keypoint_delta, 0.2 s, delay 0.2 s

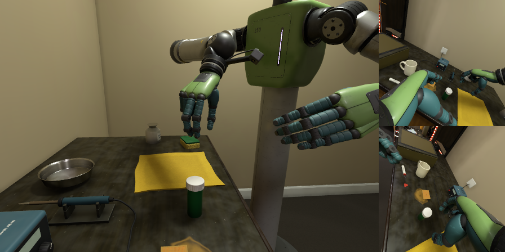R 33 135 475, -1 100 -1, -57 -1 -82, 59, tips 15 10 124, 24 84 125, 6 84 125, -10 40 66, -22 39 59. L 200 89 374, -59 50 64, 74 1 67, 96, tips 16 13 123, 21 -105 125, 4 -107 125, -12 -107 122, -28 -105 102. Camera 334, 0 26 96, 100 -1 0

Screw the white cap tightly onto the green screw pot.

R510471527500499502500500502t500500500i500500500m500500500r500500500l500500500 L500500500t500500500i500499500m500501500r500500500l500500500
